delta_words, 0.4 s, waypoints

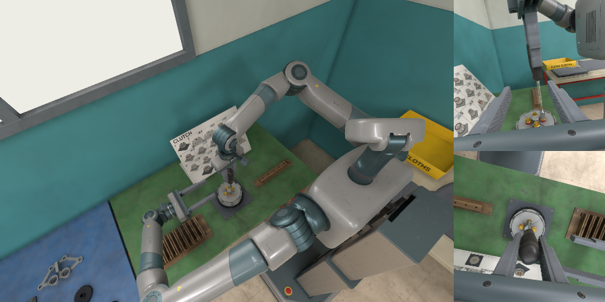R -48 796 462, -1 100 0, -77 -1 -64, 33. L -147 834 424, 84 3 54, 54 0 -84, 70. Base. Camera 1065, -6 80 60, 100 8 0

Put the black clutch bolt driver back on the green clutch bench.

R right 1 up 11 near 1 ccw 4 close 33 L near 1 tipaway 0 B500500500
